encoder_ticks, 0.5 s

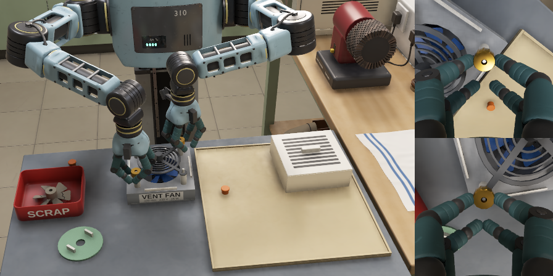R joints 103 29 -107 86 -78 80 155, 520 -120 93, 0 1 -100, 20 98 1, 20, tips 18 -18 131, 19 18 131, -19 5 126, -19 -9 127. L joints 101 21 -100 104 -82 81 -157, 405 12 92, 0 0 -100, -52 86 0, 21, tips 19 19 131, 19 -19 131, -19 -13 130, -19 15 130. Torso joints 681. Base. Camera 1542 -82 977, -79 11 -61, 13 99 0
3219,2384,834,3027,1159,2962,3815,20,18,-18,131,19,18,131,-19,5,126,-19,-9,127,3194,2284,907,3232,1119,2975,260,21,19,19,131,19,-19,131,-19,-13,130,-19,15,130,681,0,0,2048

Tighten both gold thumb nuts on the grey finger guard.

3196,2362,866,3031,1139,2980,3122,37,18,-27,131,19,27,131,-19,23,130,-19,-23,131,3226,2309,880,3295,1127,2947,1013,39,19,27,131,19,-28,131,-19,-24,131,-19,24,131,683,0,0,2048
